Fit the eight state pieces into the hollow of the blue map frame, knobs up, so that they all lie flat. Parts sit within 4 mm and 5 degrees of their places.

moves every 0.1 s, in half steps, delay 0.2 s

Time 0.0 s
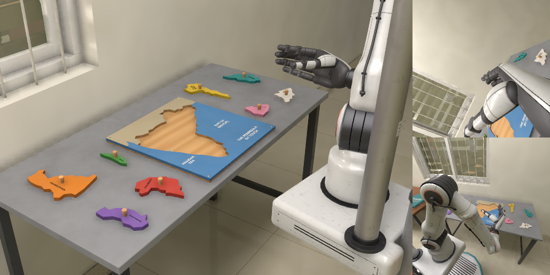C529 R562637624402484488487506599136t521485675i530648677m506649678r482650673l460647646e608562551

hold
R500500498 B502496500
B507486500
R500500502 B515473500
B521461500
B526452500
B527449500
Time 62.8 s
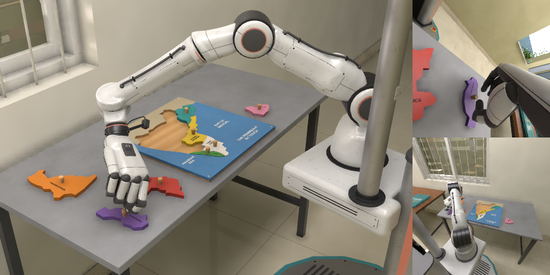C529 R441704522470593478561501421014t524542654i525592656m509562605r486557593l470556584e528598558

R504522500t500503500i500497500
R502518500t500505500i500495500
R502512500
Rt500503500i501495500
Ri501495500
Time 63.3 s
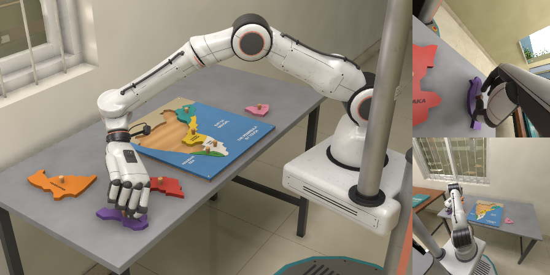C529 R441710522471593478561500421009t524545654i525589657m509562605r486557593l470556584e527600558

Rt500502500i501495500
Rt500503500i500495500
R502498500t500503500i500495500
Rt500504500i500495500
Rt500500499i500498498
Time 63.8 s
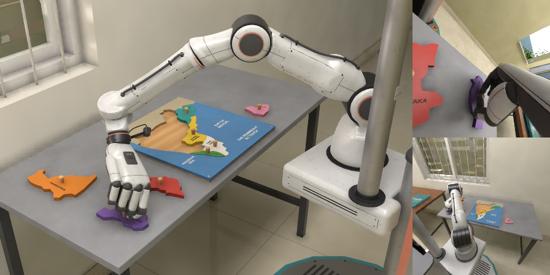C529 R441711522470593478561501421002t525548655i526582657m509562605r486557593l470556584e527600558

Rt501503498i501496497m500500497r500501497l500500498
R502496500t501506497i501494496m500499495r500500496l501500496
R502484500500500502500t501507497r500500496
R502470502t500508497i501493497m500500495r500500496l501501496
R503454506500506504500m500500495r500500496l501501497
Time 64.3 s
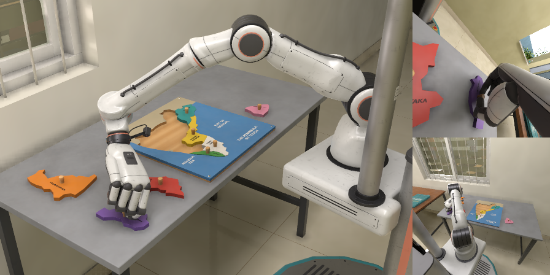C529 R441710522470593478561501421000t525549654i526580656m509561601r486557590l470556581e527600558

R505444515500514504500r499501496l500501497
R507442529498526504500m500500496r499501496l500501497
R508452541496536502500m500500496r500501496l500501497
R510466553496544500500
R510480561496552498500m500501496r500501497l500501497
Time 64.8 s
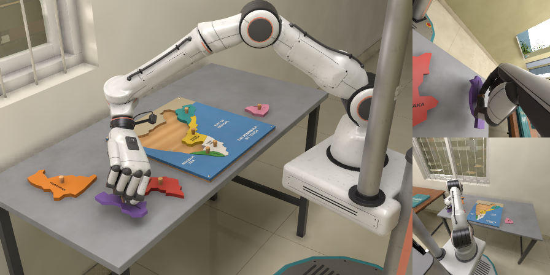C529 R442698527464592482549501413000t524550654i526580656m509561595r486558584l470558576e536587562

R511490566496556496500
R513494568496556496500t502507498m500502498r499502498l500501498
R513494570498554498500
R511494570500556498500
R513494572502556498500t501507497m500501499r500502499
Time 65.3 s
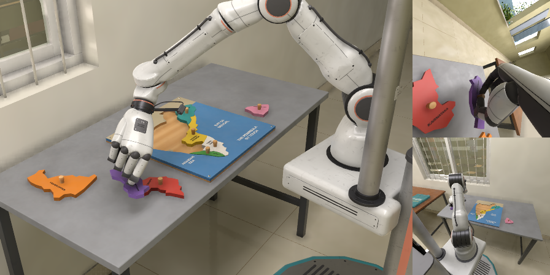C529 R444694547462592498496496400000t524550654i526580656m509563590r486560580l469559573e548575567

R512494574502556500500
R512496574504556500500
R512496574506556499500
R514496578506556499500
R514494580506556501500
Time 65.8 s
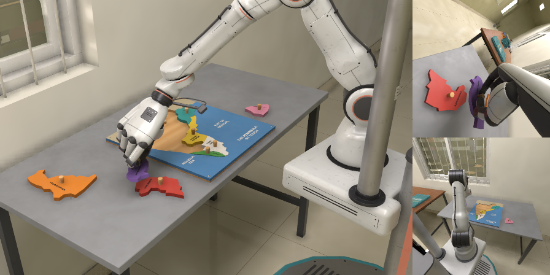C529 R447694566467593516450497414001t524550654i526580656m509564589r486561579l469559572e558568569

R512496580508556501500
R512496580508556499500
R512496580508556499500
R511494584508556501500
R511496584508556501500
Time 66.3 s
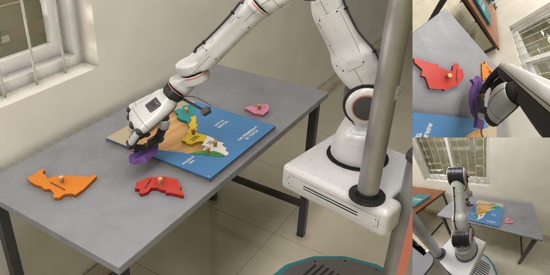C529 R451694589481592533413500451001t524550654i526580656m509564589r486561579l469559572e564564568

R512496582510556499500
R512496582510556499500
R512496582508556499500
R510494581508556501500
R510496579508556501500
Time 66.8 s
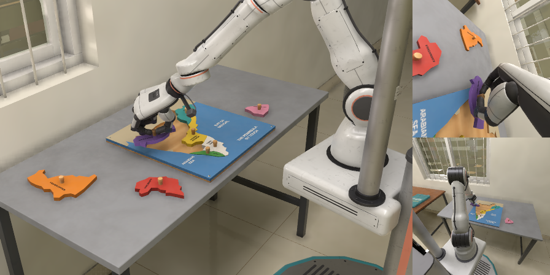C529 R455694612502591542400501502001t524550654i526580656m509564589r486561579l469559572e562566569

R510496581508556503500
R510496579508556503500
R508496577506556503500
R508498577506556503500
R510500575506556505500
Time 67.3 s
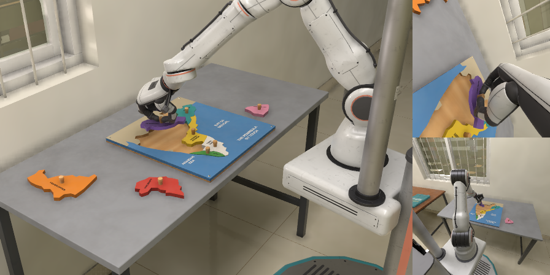C529 R460694636524590537418499557001t524550654i526580656m509564589r486561579l469559572e553572573

R510500573505556507500
R509498571503556506500
R509500571501554506500
R509502569501552508500
R509506563501548510500
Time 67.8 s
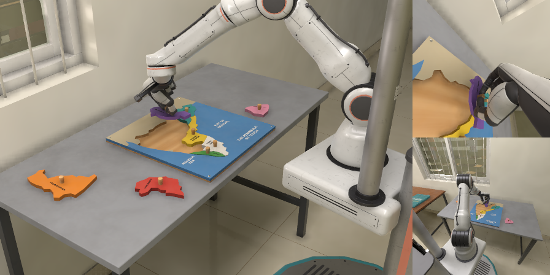C529 R464694653535591523454496589001t524550654i526580656m509564589r486561579l469559572e543584581

R506510553501542508500
R508516543499534506500
R505524529500524502500
R504528521500514500500
R501526508500506500500
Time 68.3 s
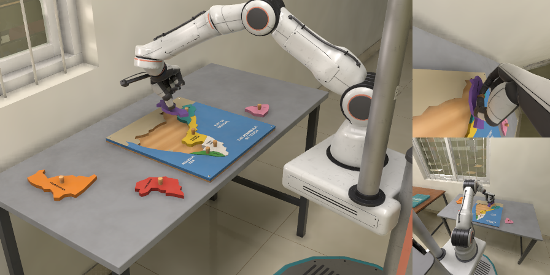C529 R466698667534594507493495600001t524550654i526580656m509564589r486561579l469559572e536597590

R502518502
R502510500
hold
hold
hold
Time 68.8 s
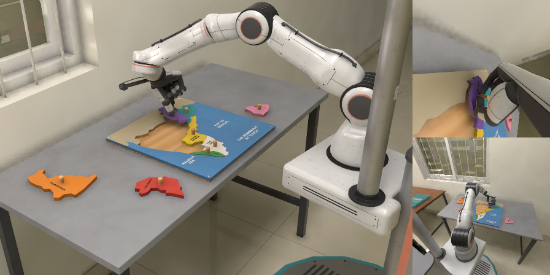C529 R466703668535594505497496600001t524550654i526580656m509564589r486561579l469559572e535601591

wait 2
R502500500502500498500
R502504498504502498500
R502508498504504498500
R502510498
R502510500
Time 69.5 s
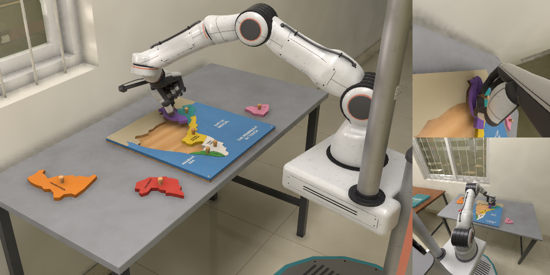C529 R466705668536593507499493600001t524550654i526580656m509564589r486561579l469559572e534602591

R502508500
R502508500
R504510500
R504508500
R504504502
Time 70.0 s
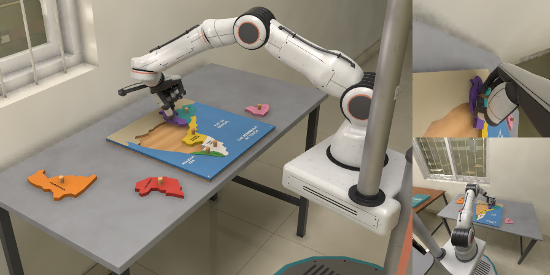C529 R466708668536593507499493600001t524550654i526580656m509564589r486561579l469559572e533604591

R502502502
hold
hold
hold
Rt501504499i501497499
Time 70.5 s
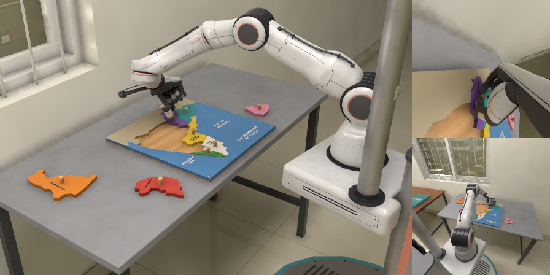C529 R466709669536593507499493600001t524550654i526580656m509564589r486561579l469559572e532605592

Rt499500500i500499500
R502500500t500499500i500501500
Rt500498499i500502499
Rt501498499i500502499
R504498500t500497500i499503500
Rt500492500i499509500m500498506r500497504l501497503
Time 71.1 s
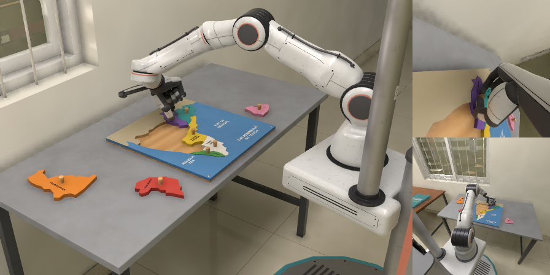C529 R466709669536593507499493600005t524547654i526582656m509564589r486561579l469559572e532605592

Rt500495501m500497510r500496505l501496505
Rm500497511r500497509l501497508
Rm500500509r500499506
R502496500m500501506l501499504
R502486500r500500503l500500503
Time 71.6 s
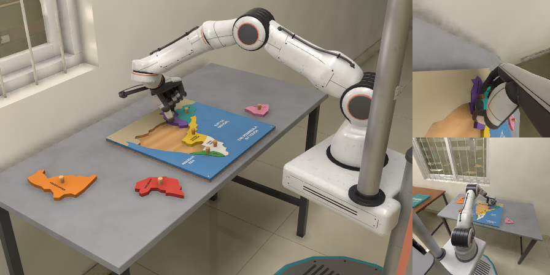C529 R466709669536593507499493600013t524542655i525591656m509561601r486557588l470555580e532605592

R502474500m499500502r500500503
R498456496500498502500r500500503l500500502
R495444489r500500503l501500502
R485438474500496504500
R472448459499492508500
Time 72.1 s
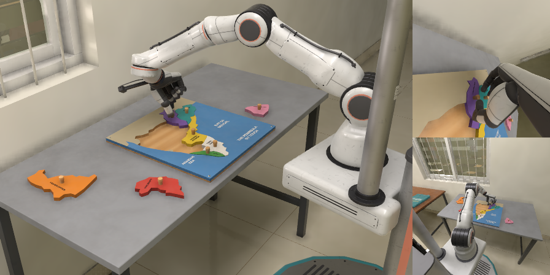C529 R465699667535594507498493600013t524542655i525591656m508562605r486557593l470555584e534600590

R462464444499488512500
R453480431497488514500
R448492422496486516500
R444498418496486518500
R444498418496486520500
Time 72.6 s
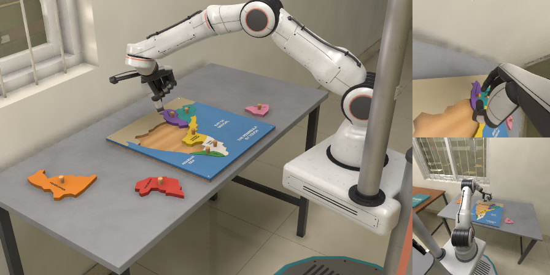C529 R452693650522597509487494599013t524542655i525591656m508562605r486557594l470555585e536592582

R442498418494486519500
R442498418494484517500
R443500416494484517500
R444498418492484519500
R444498418492484519500
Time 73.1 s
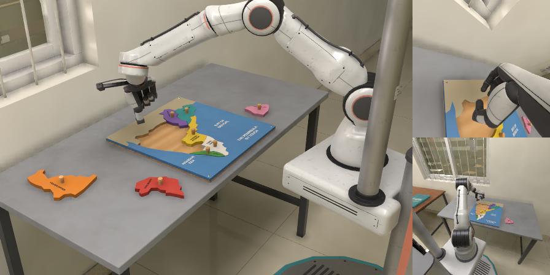C529 R436693629507599507475495597013t524542655i525591656m508562605r486557594l470555585e536588573

R444498420492486517500
R442498419492486517500
R442498419490484517500
R444498420490484517500
R442498419490486517500
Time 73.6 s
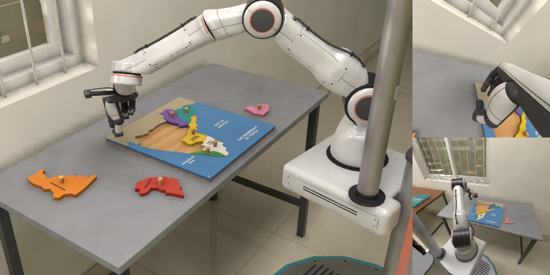C529 R419693606492600501462496592013t524542655i525591656m508562605r486557594l470555585e535588566

R444500422490486517500
R444500420490484517500
R444500420488484517500
R440498419488484517500
R444502424488486515500
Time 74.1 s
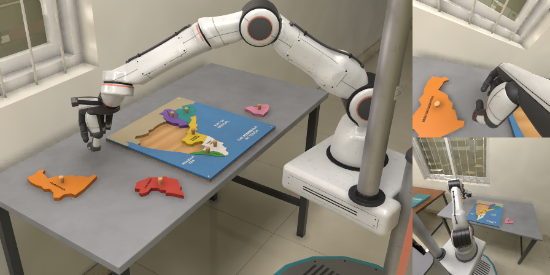C529 R402694583478597490450498586013t524542655i525591656m508562605r486557594l470555585e532592560

R449512428488486515500
R458524441491488513500
R470532461493492509500
R483536474495496508500
R493528489
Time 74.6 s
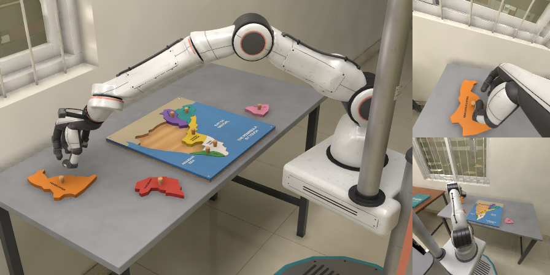C529 R389698565470593479440499580013t524542655i525591656m508562605r486557594l470555585e527601556

R498518498
R502506502
hold
hold
hold
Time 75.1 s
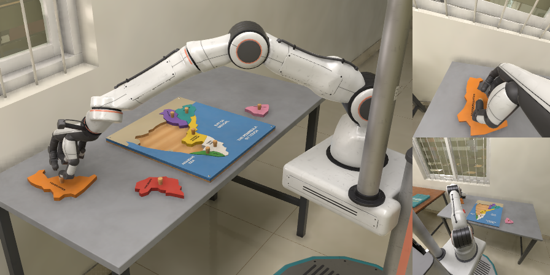C529 R387703563469592478440499580013t524542655i525591656m508562605r486557594l470555585e525604556

hold
R502498500
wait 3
R504508500
R504518500498498500500
R504526500
R504524502t500503500i500497500
R502518500t500505500i500495500
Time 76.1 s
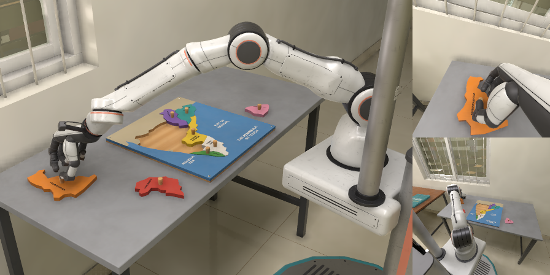C529 R387706563469592477439500579013t524542655i525591656m508562605r486557594l470555585e524605556

R502510500
Rt500503500i500495500
Rt500502500i501495500
Rt500502500i501495500
Rt500503500i501495500
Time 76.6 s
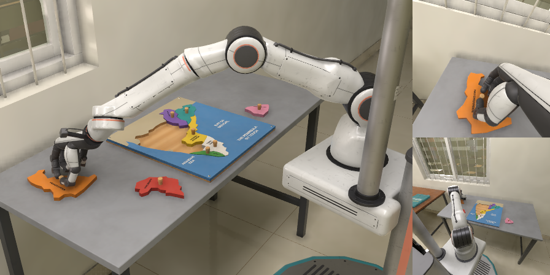C529 R387710563469592477439500579006t525547655i525586657m508561605r486557594l470555585e524607556

Rt500504500i500495500
Ri500495500
Rt500501498i500498498
Rt501503497i501496497m500500497r500500497l500501497
R502496500t501507496i501493495m501500495r500500496l501500496
R502484500i501494497r500500496l501501496
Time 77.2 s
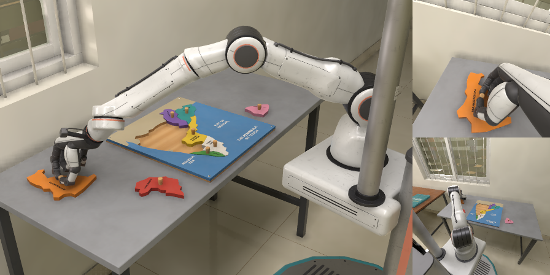C529 R388710563469592477439499579001t524549655i526581657m508561605r486557594l470555585e524607556

R504468502t501507497i501493497m500500495r500500496l501501496
R509446507500506500500m500500496r500500496l501501496
R518432516500512500500m500500496r499500496
R530438525502518500500m500500496r499501496l500501497
R542452539502526500500m500500496r500501496l500501497
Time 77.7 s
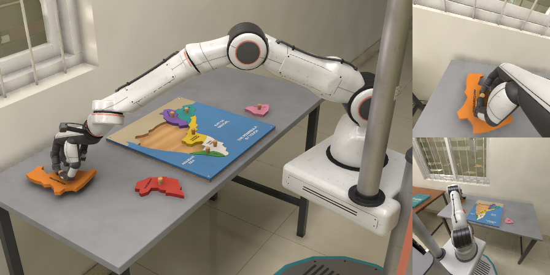C529 R388703565468592478442499581000t525550654i526580656m509562597r486557587l470557578e527601556

R555474552500536500500m500500496r500501496l500501497
R568488565500544498500m500501496r500501497l500501497
R579498575500550498500
R582496579502554498500m500502498r499502498l500501499
R586498583502556498500
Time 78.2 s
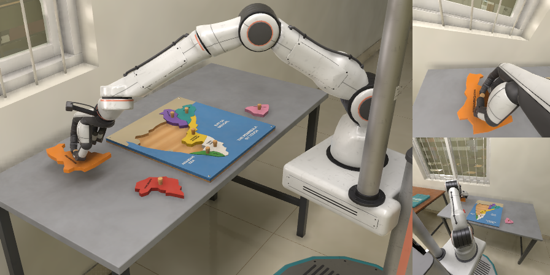C529 R402694579462592488469499595000t525550654i526580656m509562591r486558581l469558573e533590557

R584498581502556498500
R586498583502558498500r500502499
R586498583502558496500
R584498583500558496500
R584498581500558498500
